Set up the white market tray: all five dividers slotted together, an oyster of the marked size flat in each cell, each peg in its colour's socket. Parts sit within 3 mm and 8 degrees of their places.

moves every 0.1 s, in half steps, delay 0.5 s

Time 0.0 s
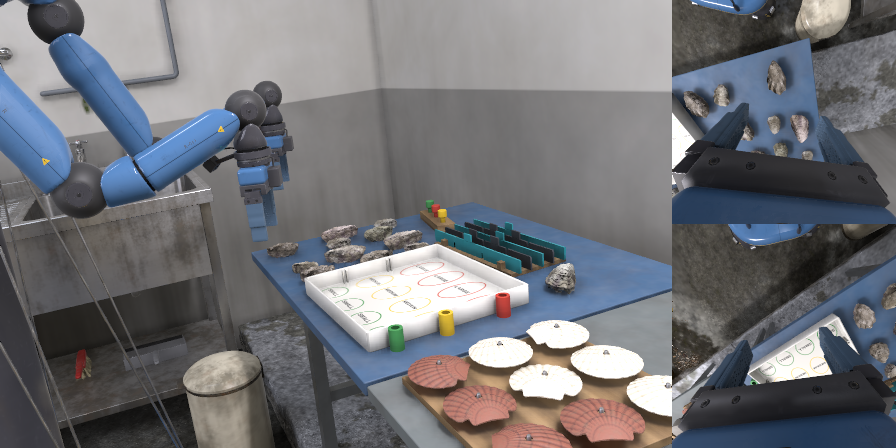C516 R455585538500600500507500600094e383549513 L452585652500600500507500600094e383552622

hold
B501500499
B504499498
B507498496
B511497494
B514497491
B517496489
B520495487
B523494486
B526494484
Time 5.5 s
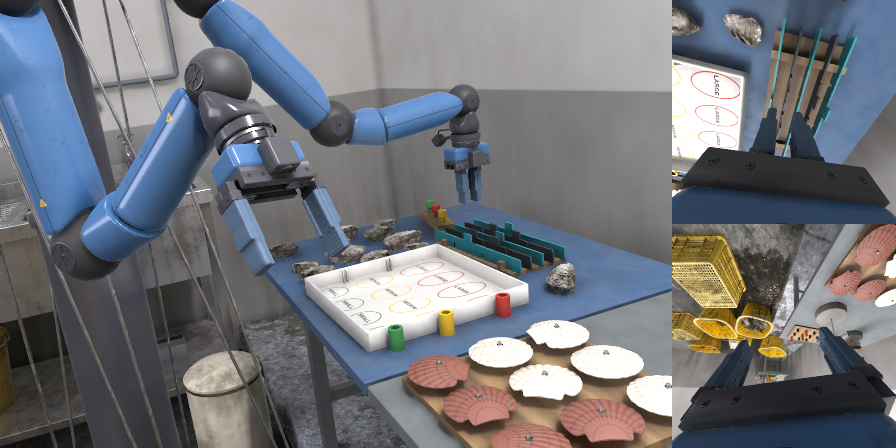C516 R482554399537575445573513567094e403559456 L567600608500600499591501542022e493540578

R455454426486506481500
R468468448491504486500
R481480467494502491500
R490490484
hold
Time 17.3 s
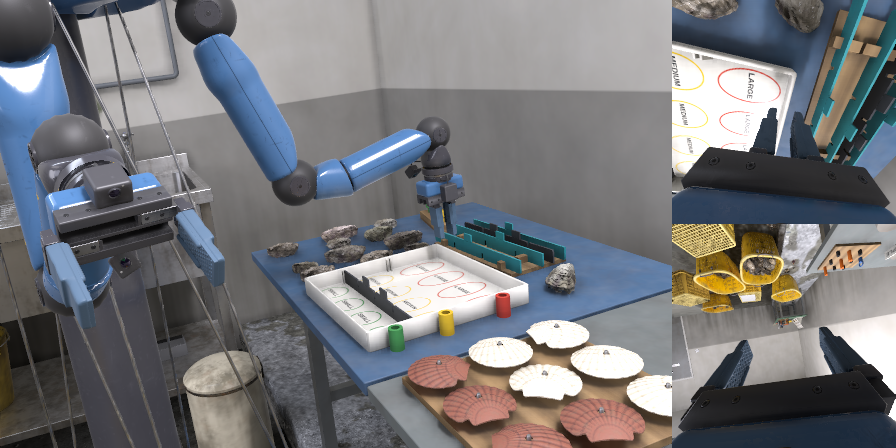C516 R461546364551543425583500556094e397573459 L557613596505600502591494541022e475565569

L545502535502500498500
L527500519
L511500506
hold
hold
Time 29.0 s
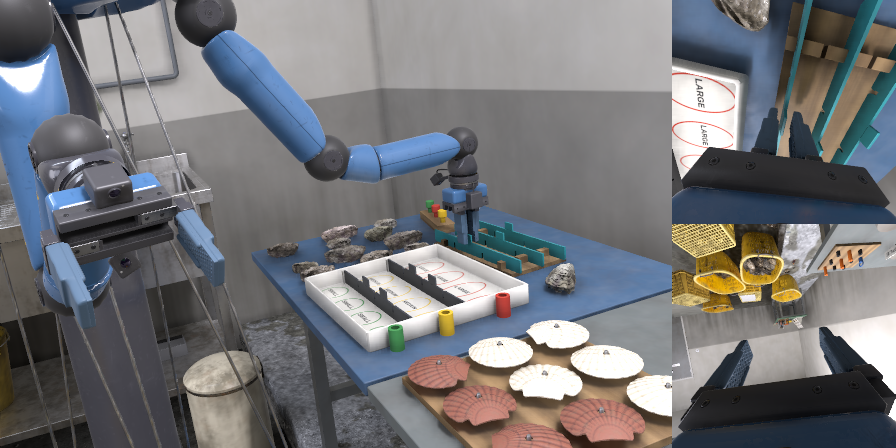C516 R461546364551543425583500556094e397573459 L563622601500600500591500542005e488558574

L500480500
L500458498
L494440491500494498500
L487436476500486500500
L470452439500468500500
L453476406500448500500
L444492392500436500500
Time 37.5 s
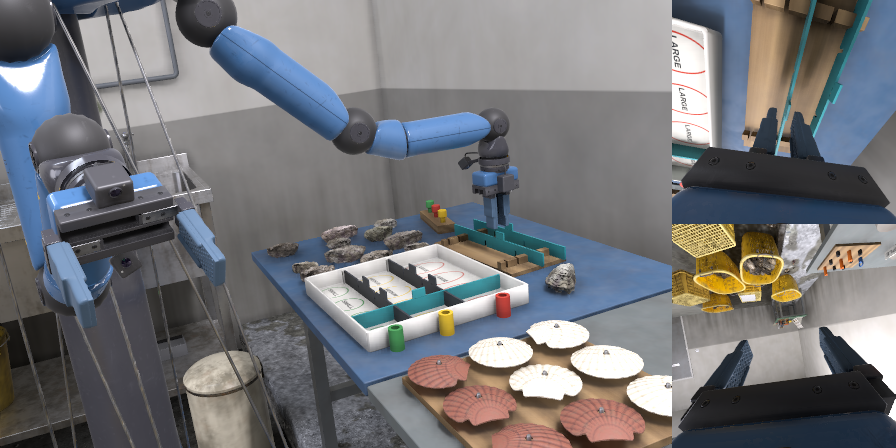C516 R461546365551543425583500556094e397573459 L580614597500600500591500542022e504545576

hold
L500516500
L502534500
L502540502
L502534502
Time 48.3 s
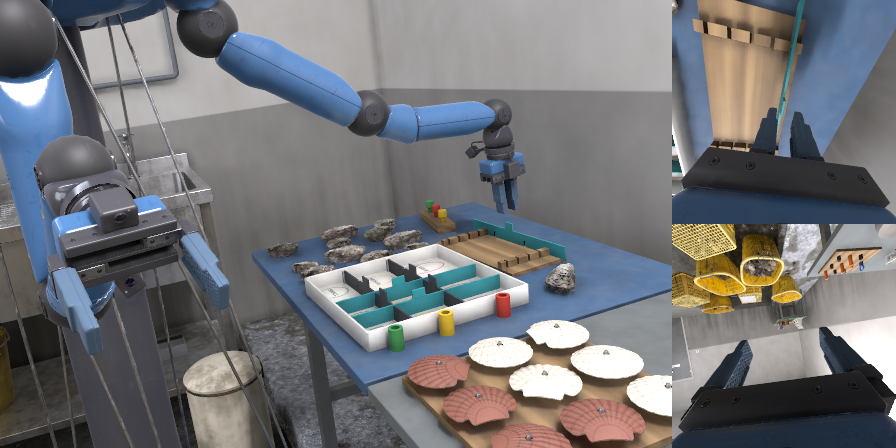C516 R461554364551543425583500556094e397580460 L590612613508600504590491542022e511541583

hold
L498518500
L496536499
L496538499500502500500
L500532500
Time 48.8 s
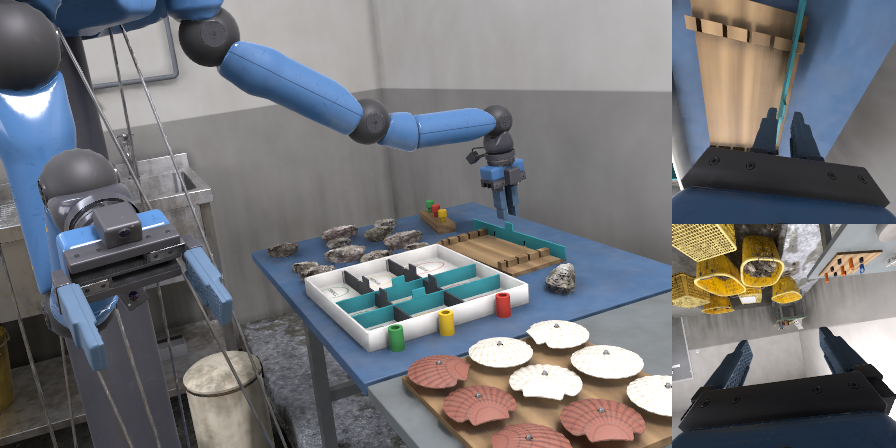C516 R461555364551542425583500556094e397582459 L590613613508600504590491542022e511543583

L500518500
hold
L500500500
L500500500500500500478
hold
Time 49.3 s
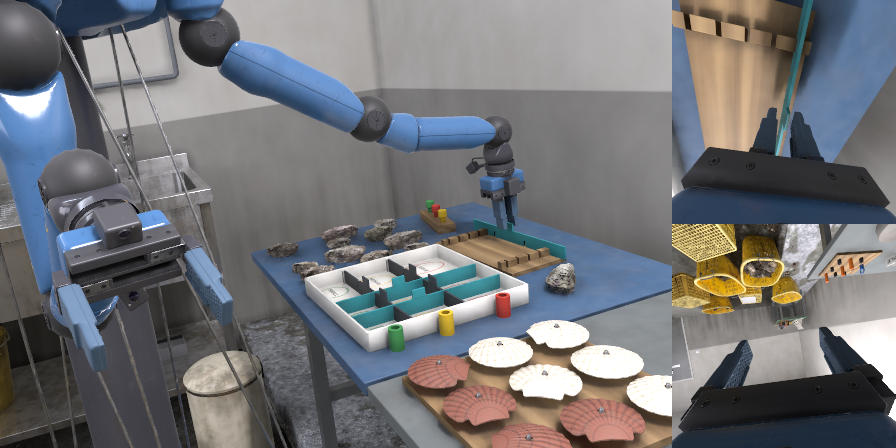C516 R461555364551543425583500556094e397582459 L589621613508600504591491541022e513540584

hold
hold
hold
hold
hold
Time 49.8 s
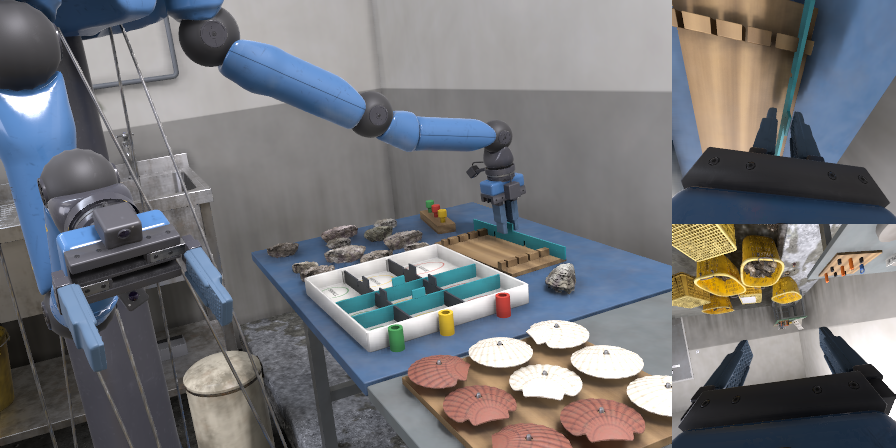C516 R461555364551542425583500556094e397582459 L589622613508600504591491541021e513539584

hold
R498496500 L500494500e496500499
R498484500e498484502 L500482500e496488499
R500472500e498470502 L500470500e498474500
R500468500e498468500 L498468500e500468500
R500480500e498478502 L498480500e500478500
Le500494500
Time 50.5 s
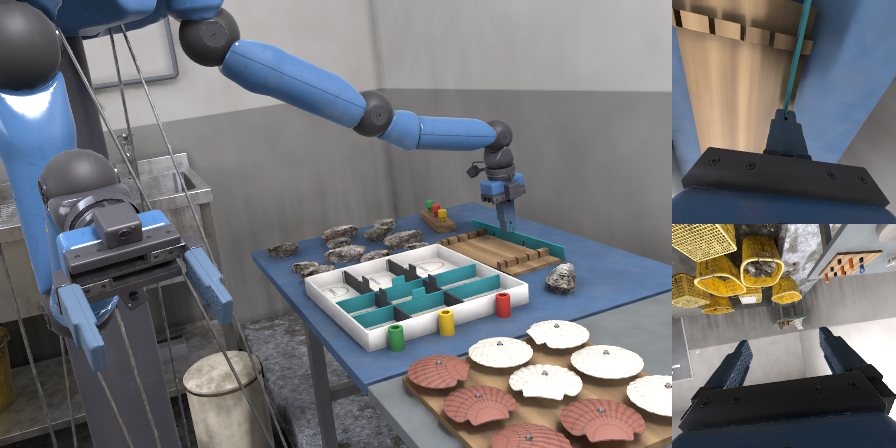C516 R461555365551543425583500556094e397581459 L589621613508600504591491541003e513539584

R500500500
hold
hold
hold
L489484494500494500500
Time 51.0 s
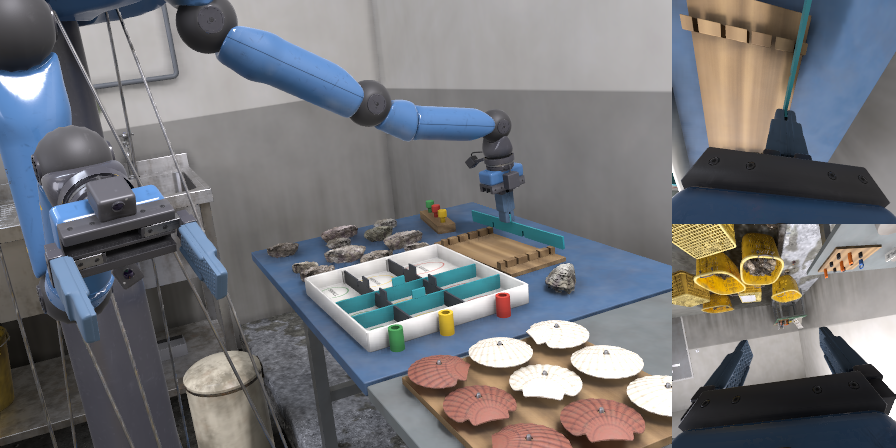C516 R461549365551543425583500556094e397576460 L589616613508600504591491541003e513534584

L476472485498486498500
L455478473498478498500
L441486464498472500500
L427492457496464501500
L410496446494452501500
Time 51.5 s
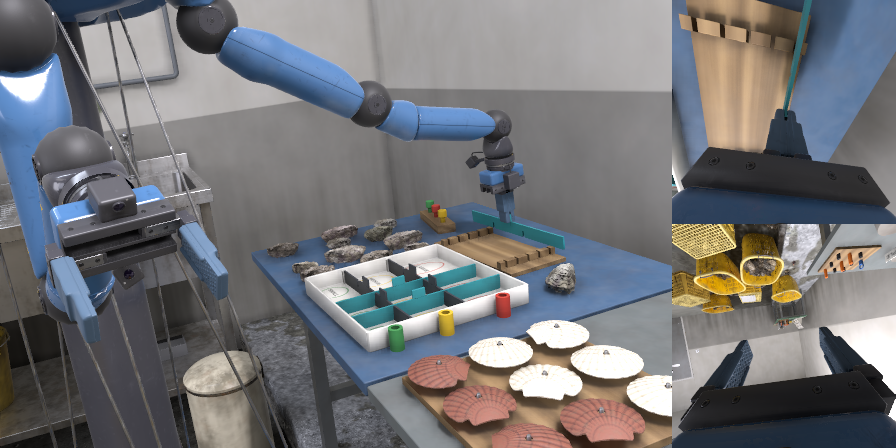C516 R461549365551543425583500556094e397576459 L588614612508600504589491544003e511537583

L398500438494442501500
L396500437494436501500
L394498437494432501500
L394500437494430501500
L394500437494430501500
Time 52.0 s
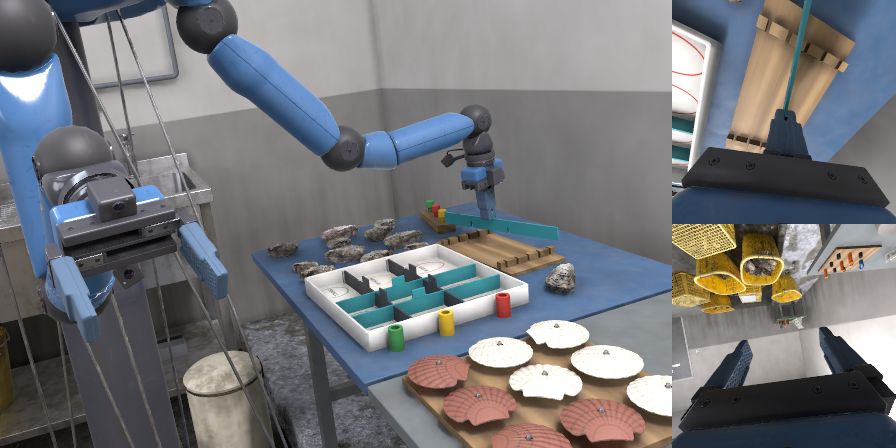C516 R461549365551543425583500556094e397576459 L569611600508600503568492573003e491559575

L396500437494432501500
L396500437495436503500
L394500437495440503500
L399502440496448501500
L413504447496460501500
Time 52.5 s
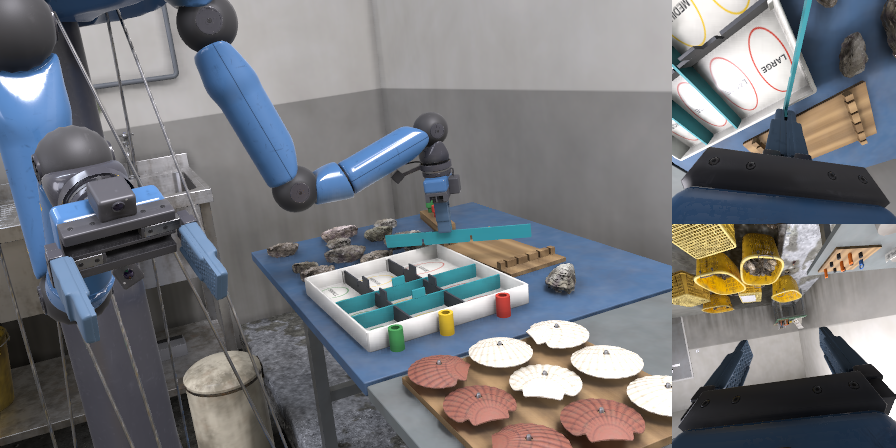C516 R461549365551543425583500556094e397576459 L540610584506600503511497599003e464572564

L431504458498474502500
L455506473498488502500
L477508487
L490506494
hold
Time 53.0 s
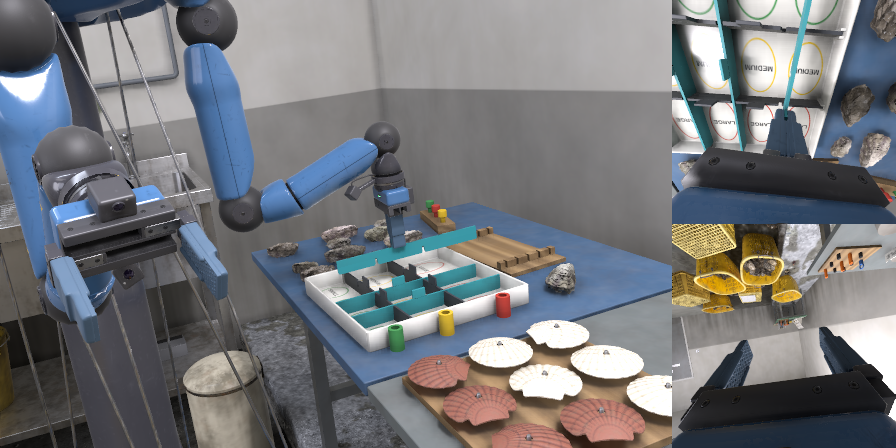C516 R461549364551542425583500556094e397576459 L514611568504600502464500593003e438576557

hold
hold
hold
hold
hold
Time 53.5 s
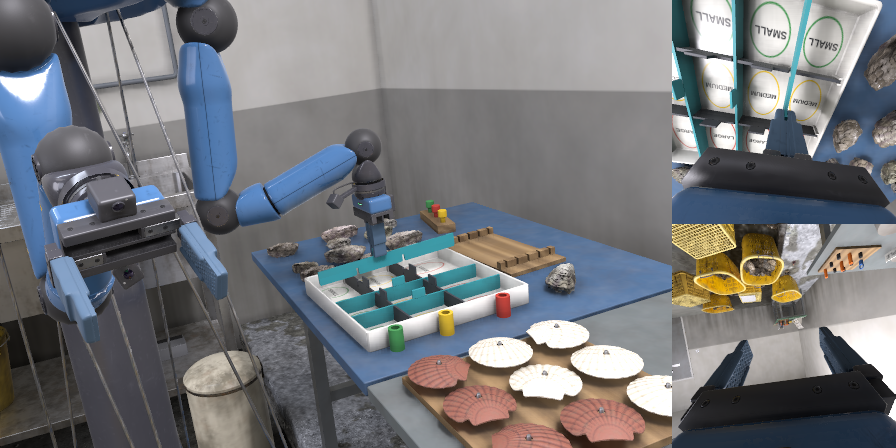C516 R461549365551543425583500556094e397576459 L509612566503600501462500592003e431575557

hold
L500502502
L500506502
L500508500
L500508500
L498508498
L496508499
L496508499
L498510500
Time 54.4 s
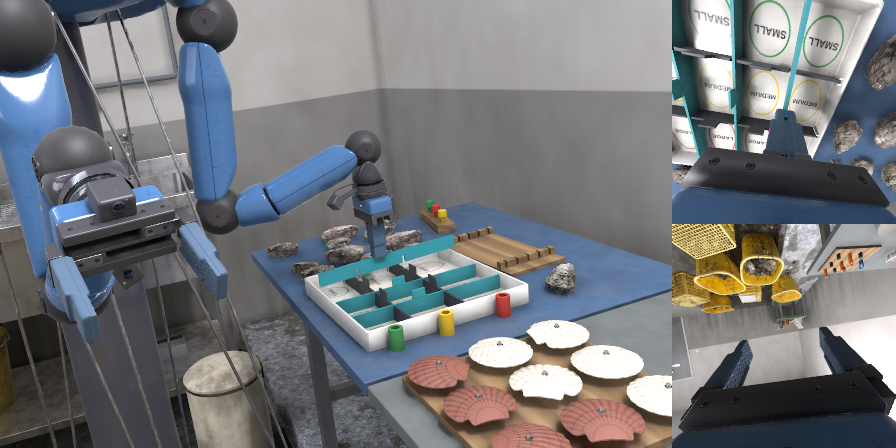C516 R461549365551543425583500556094e397576459 L509613566503600501462500592003e431575557

L500512500
L500510500
L500510500
L500510500
L500510500498500502500
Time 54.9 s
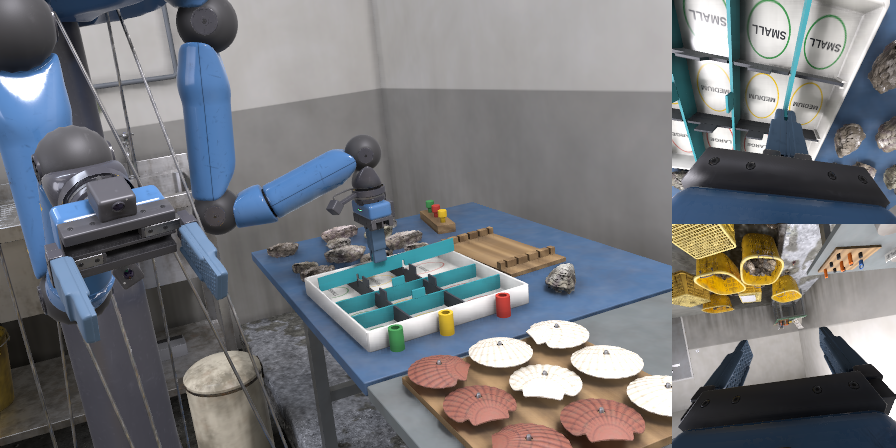C516 R461549365551543425583500556094e397576459 L509616566503600501462500592003e429575556

L500510500
L500510500
L500510500500500502500
L500510500
L500510500
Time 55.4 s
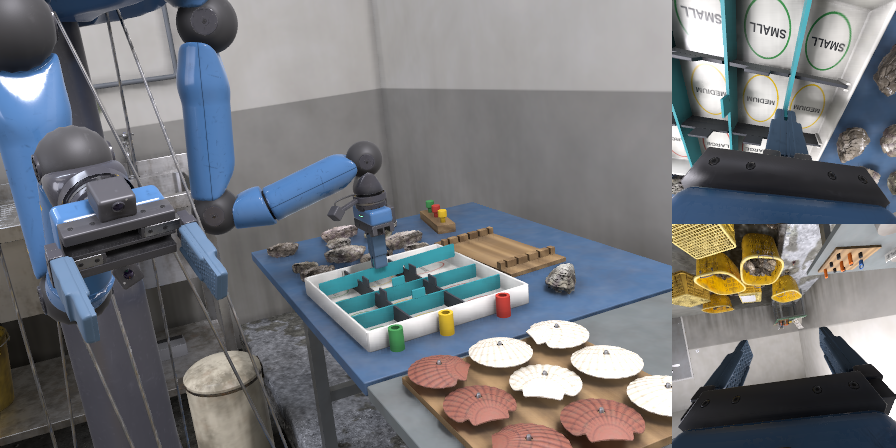C516 R461549365551543425583500556094e397576459 L509619566502600501462500592003e429575556

L500510500498500502500
L500510500
hold
hold
L500500500
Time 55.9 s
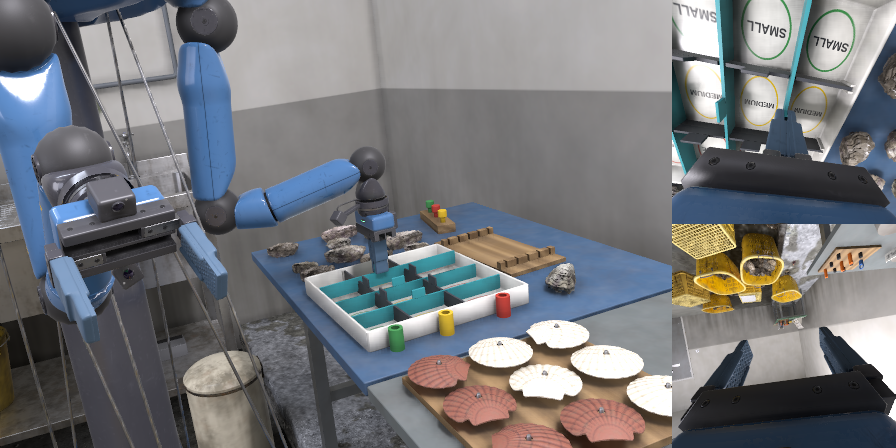C516 R461549365551543425583500556094e397576459 L509622566501600501462500592003e430575556

hold
hold
hold
L500500500500500500515
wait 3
L500496500
L500480500
L504460499500502500500
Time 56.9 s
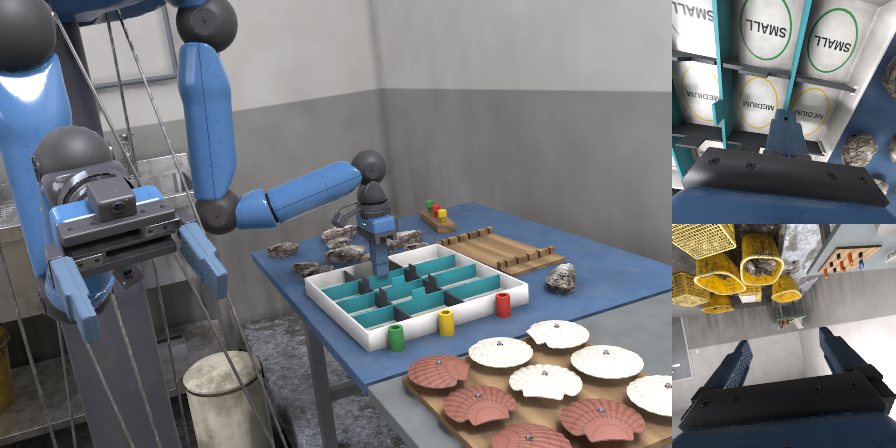C516 R461549365551543425583500556094e397576459 L509623566500600500462500592003e430575557

L534450495500522500500
L571450487500546500500
L599460483500564500500
L610470480500578500540
L610474478500584500540
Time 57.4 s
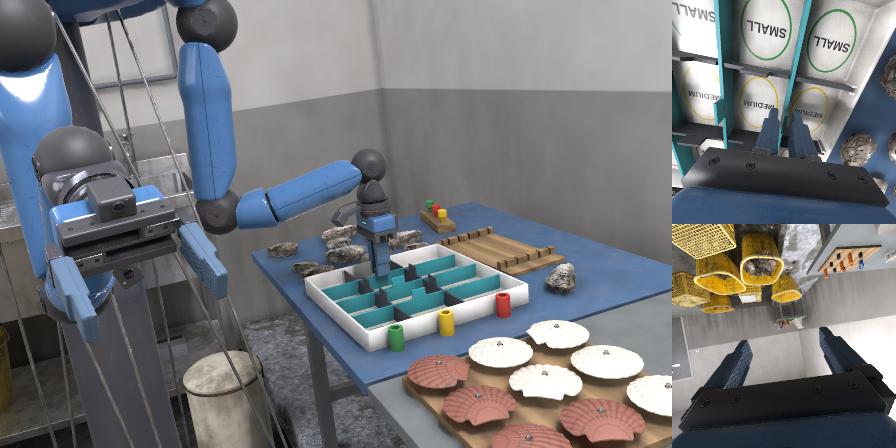C516 R461549365551542425583500556094e397576459 L509620566500600500462500592018e431575557

L604476479500586500540
L596474481500586500540
L592474482500586500540
L594474481500586498540
L594476481498586498527
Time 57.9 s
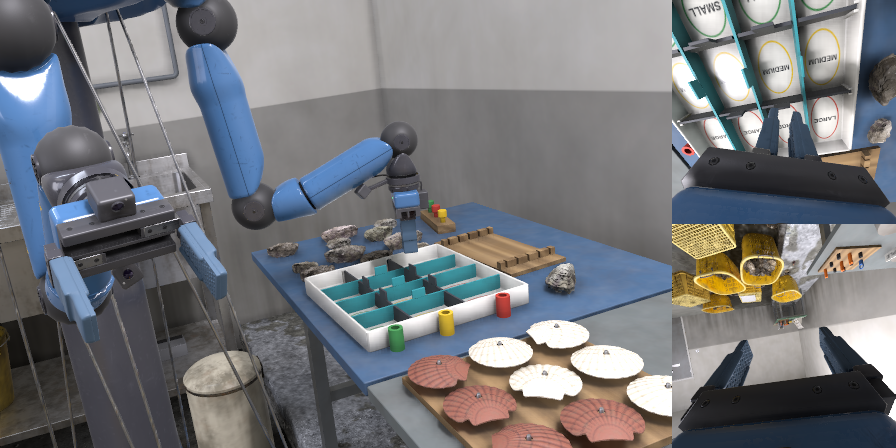C516 R461549365551543425583500556094e397576459 L532609561500600500516500599018e459574558

L597476483500586500500
L599476483500586500500
L604474479500586498500
L608474478500584498500
L600474480500572498500
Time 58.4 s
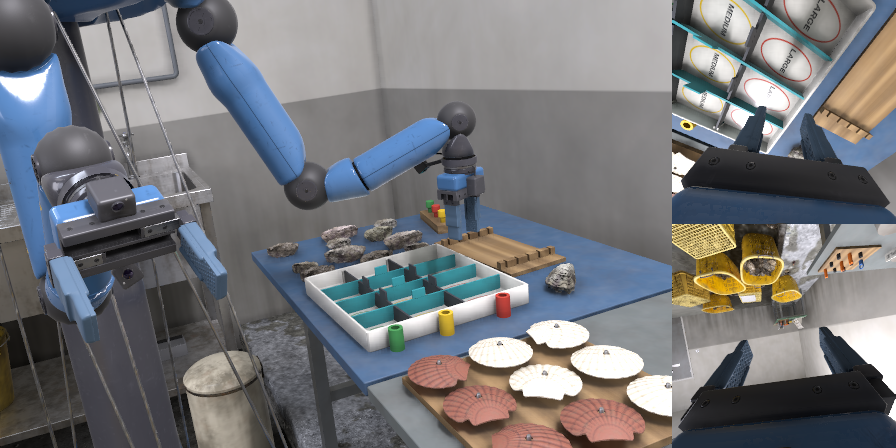C516 R461549365551542425583500556094e397576459 L561602555500600500588500548069e485565557

L586478483500558498500
L565484488500538498500
L540488493500522498500
L520494498500510498500
L506498499
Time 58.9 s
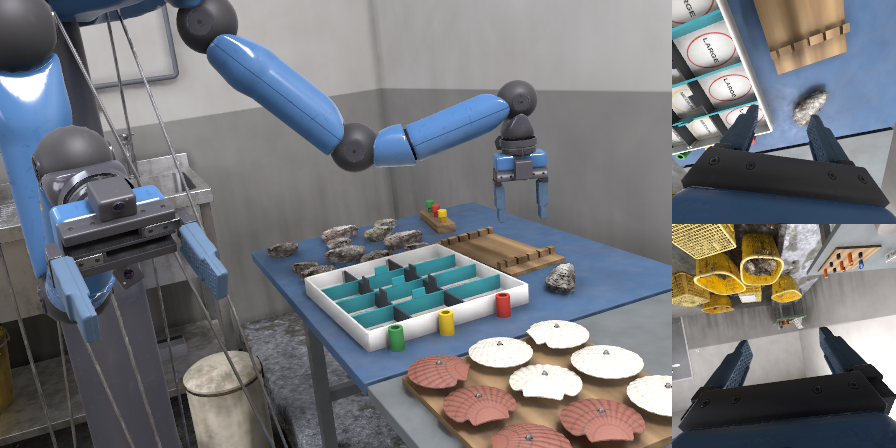C516 R461549364551543425583500556094e397576459 L590595549499600500596501472069e510543554

hold
hold
hold
R500506500e500506500 L500506500e498508500
R500520500e500520500 L500520500e500522500
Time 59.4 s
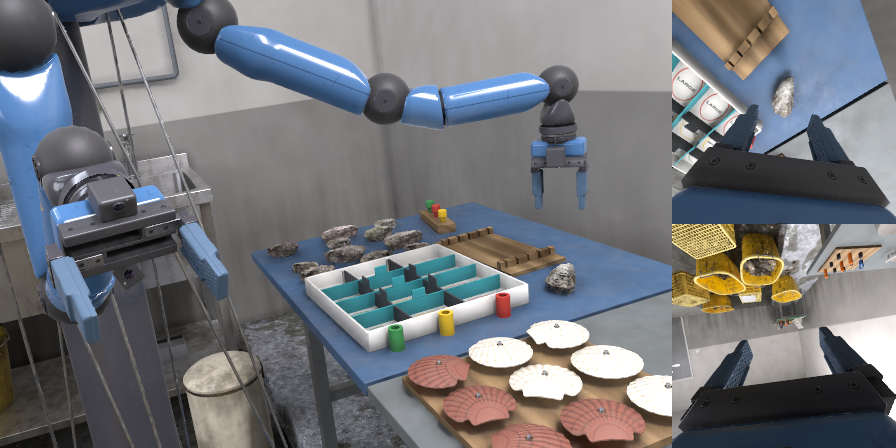C516 R461549364551543425583500556094e397576459 L600593547500600500588500453069e520529552

R500534500e500536500 L500536500e500536500
R500546500e498542502 L500546500e500542500
R500554500e494542510 L500554500e500542500
R500548500e495540505 L500548500e500540500
R498540500e498540502 L500540500e500540500
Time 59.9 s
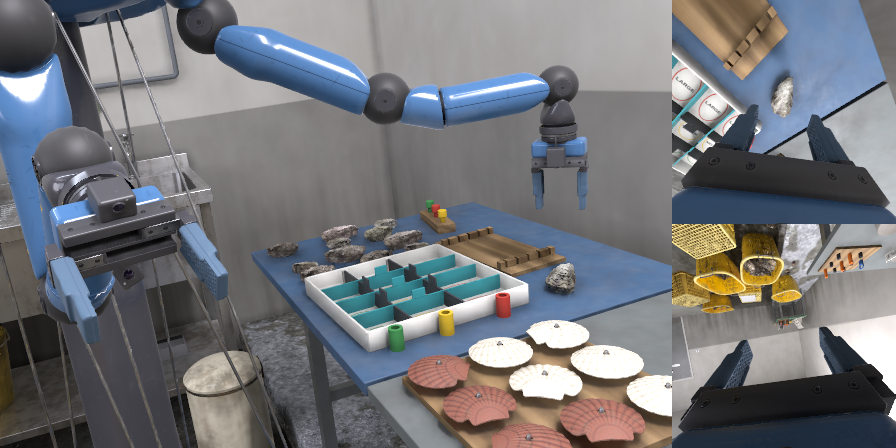C516 R461552365551542425583500556094e397578460 L600595547500600500588500453069e520532552

R498538500e500540500 L500536500e500540500
R500538500e502540498 L500536500e500542500
R500538500e502540498 L500538500e498542500
R500534500e503540497 L500536500e498542500
R500524500e506538490 L500524500e498540500
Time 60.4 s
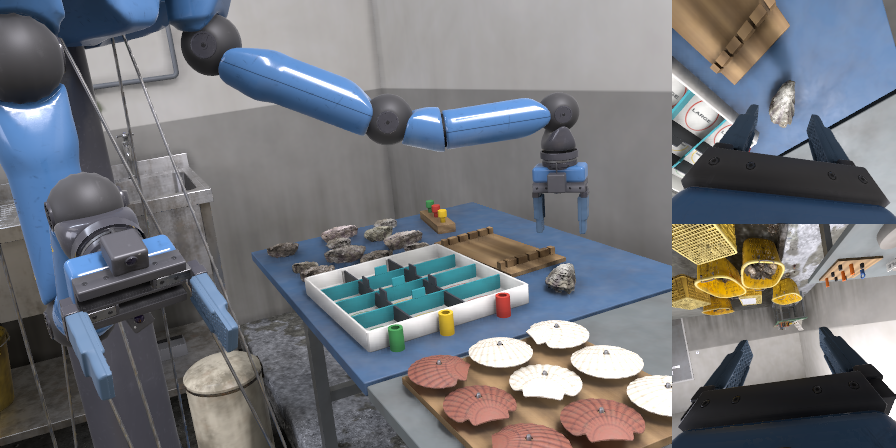C516 R461565365551542425583500556094e396589461 L600608547500600500588500453069e520543552

hold
hold
hold
hold
hold
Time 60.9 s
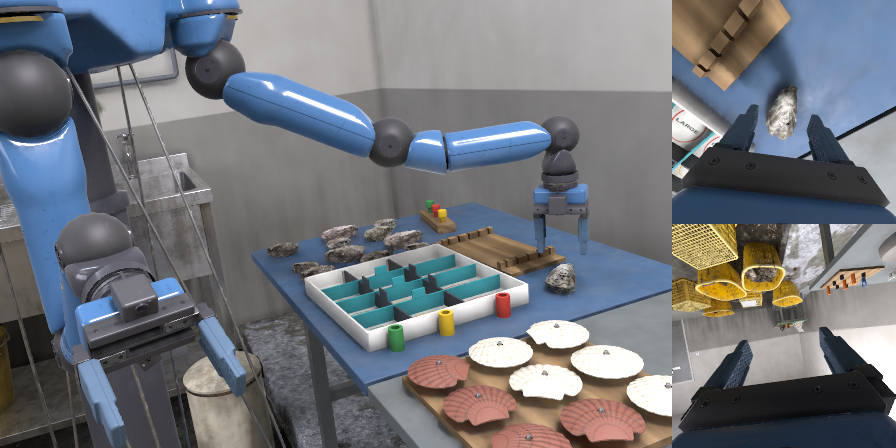C516 R461574365551543425583500556094e397600460 L600617547500600500588500453069e520554552

L500520500
L500536500500502500500
L500542500
L502538500500500500488
L502532500
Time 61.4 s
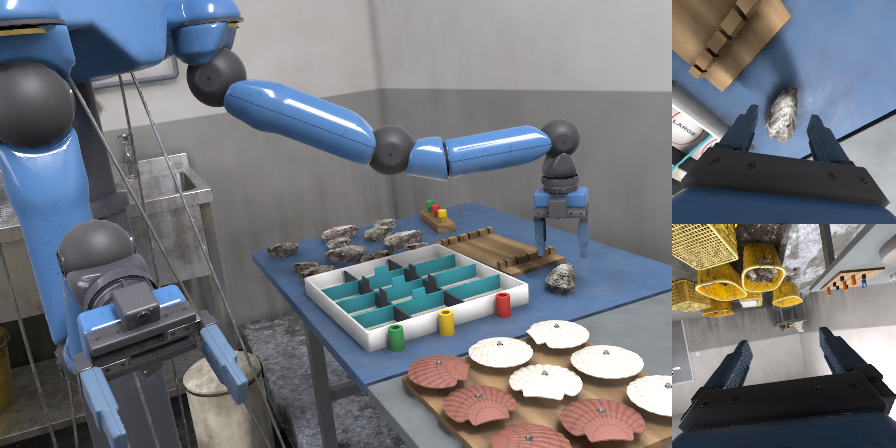C516 R461574365551542425583500556094e397601459 L600617547500600500588500453069e520555552

L500524500
L500514500
L500504500
hold
L498500500500500500486
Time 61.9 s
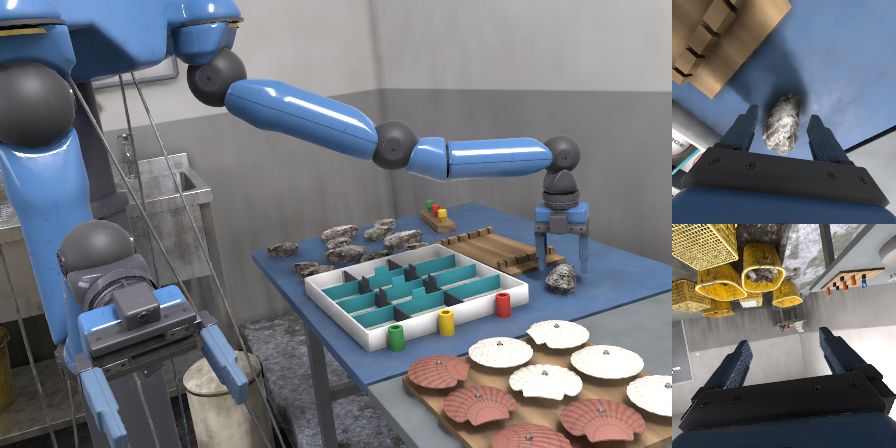C516 R461574365551543425583500556094e397601459 L600627547500600500588500453069e523550552

hold
hold
hold
hold
hold
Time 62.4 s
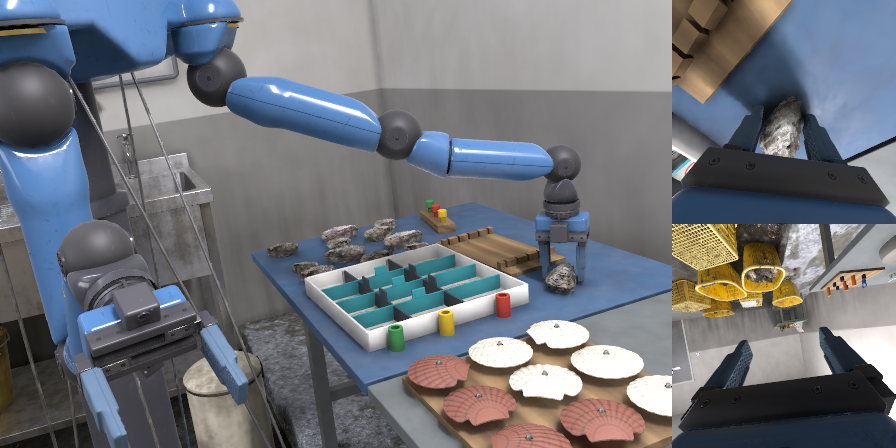C516 R461574365551543425583500556094e397601459 L600630547500600500588500453050e523548552

R498496500 L500496500e496498501
R500484500e500484500 L500486500e498488500
R500468500e500470500 L500468500e498472500
R498456500e502460498 L500452500e496470501
R498450500e503458495 L500446500e492474500
R498452500e503460495 L498452500e494470501
R500460500e500460500 L498460500e498462500
R500462498e500460500 L500460500e500462500
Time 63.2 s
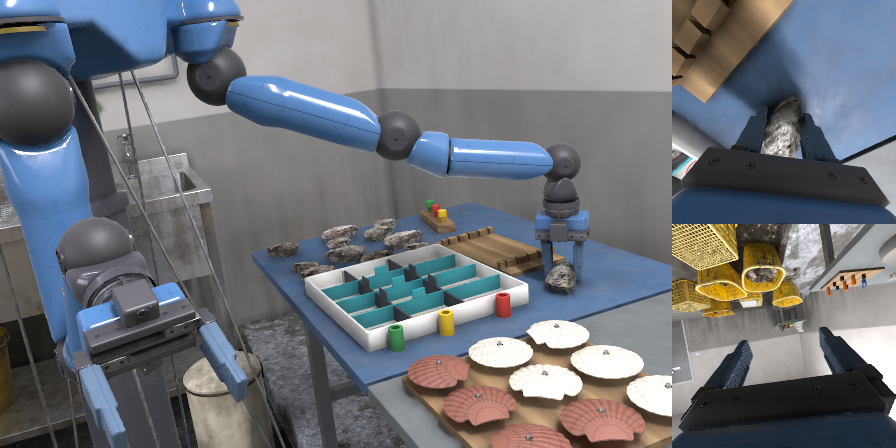C516 R461572364551543425583500556094e397597459 L600627547500600500588500453047e523545552

R500462500e498462502 L500460500e500462500
R500462500e498460502 L500462500e500460500
R500468500e495460507 L500468500e504454499
R498480500e492466510 L500478500e506452499
hold
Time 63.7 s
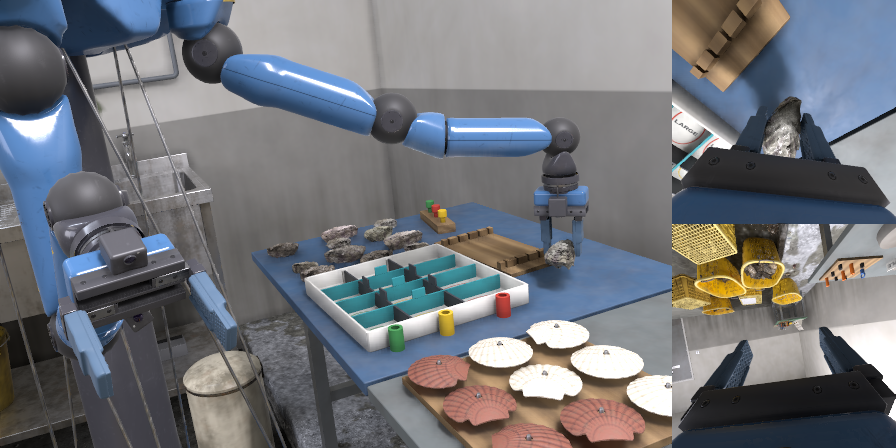C516 R461558364551543425583500556094e398586458 L600613547500600500588500453047e522536552

hold
hold
hold
hold
L487500495500486500500
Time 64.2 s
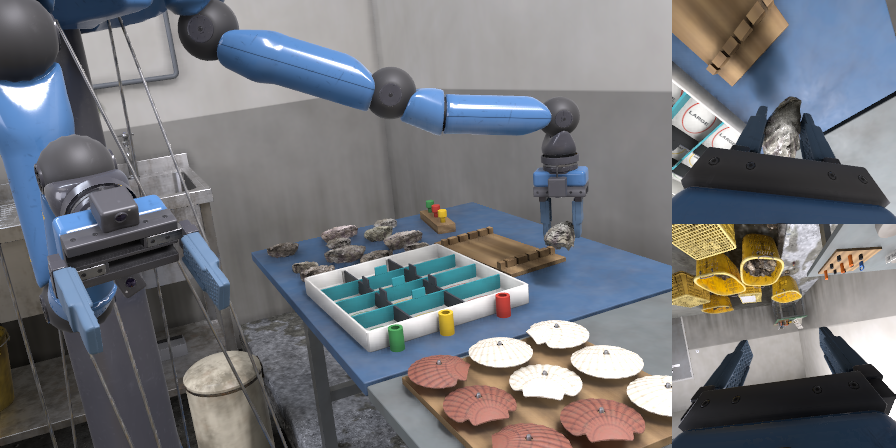C516 R461551365551543425583500556094e397578460 L600607547500600500588500453047e523525552

L473504489500472500500
L458510485500454500500
L449508481500434500500
L444510477500420500500
L446510477500414500500
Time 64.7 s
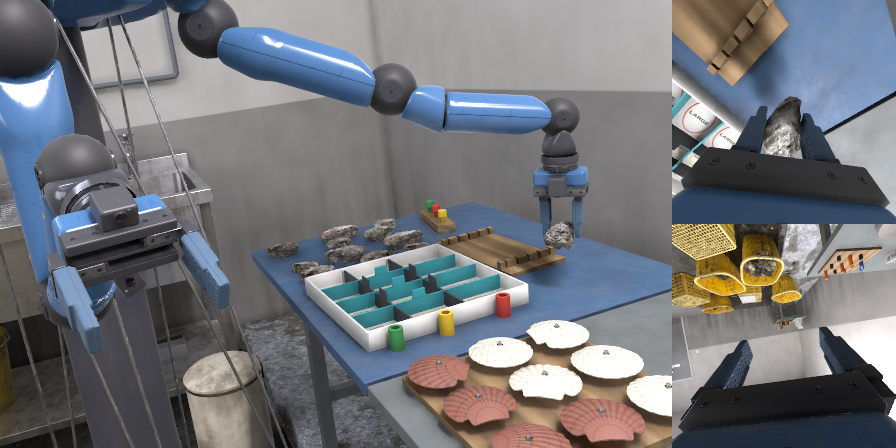C516 R461551364551543425583500556094e397578459 L600607547500600500589500454047e521529552

L448510479498414500500
L451510482498414500500
L453510482500412500500
L453510480500412500500
L453510480500412500500
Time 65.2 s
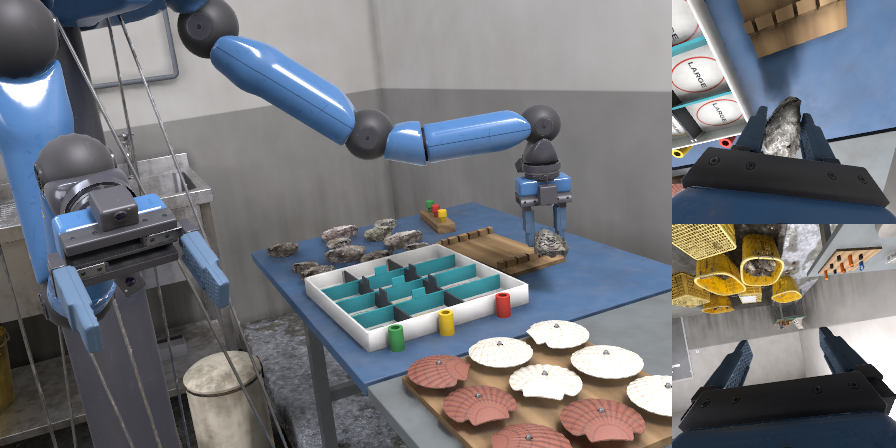C516 R461551364551543425583500556094e397578459 L587609542501600500599499511046e506550550

L451508480498412500500
L449510481498414500500
L446512479500414502500
L446510477500418500500
L444510477500424500500
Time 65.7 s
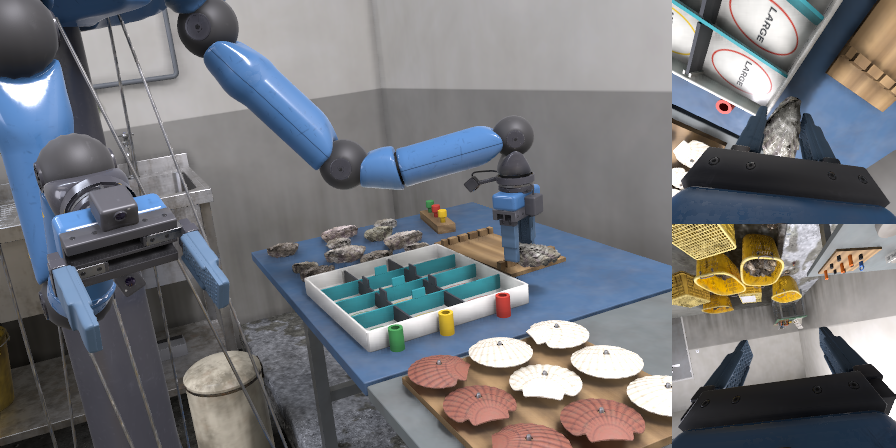C516 R461551365551543425583500556094e397578459 L573612537501600500559499581046e493561549

L451510480498446500500
L464508485498474500500
L478504493500490500500
hold
hold
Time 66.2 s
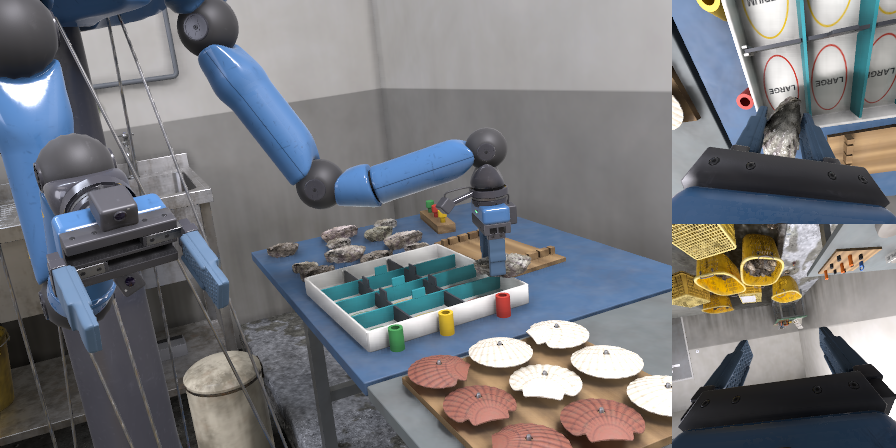C516 R461551364551543425583500556094e397578459 L557616530500600500475500597046e480569548

L500498500
hold
hold
hold
L500516498
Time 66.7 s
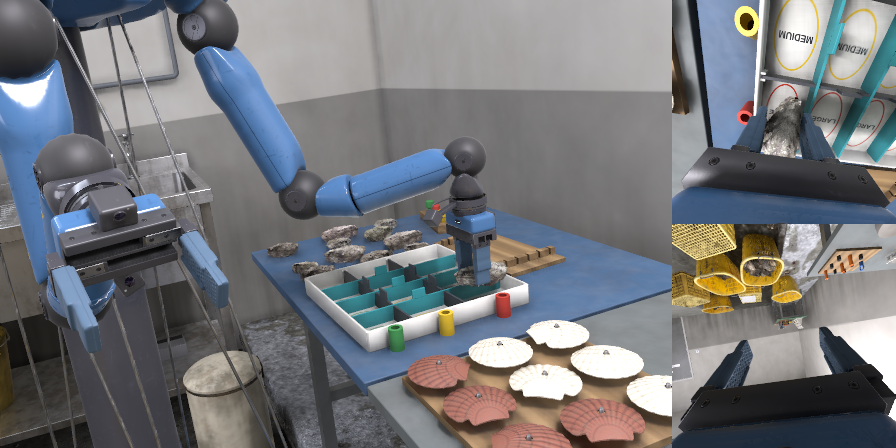C516 R461551365551543425583500556094e397578459 L552617528500600500463500593046e475571549

L500534498
L498538500
L498536500
L498528500
L500520500500500500510
L500510500500500500504
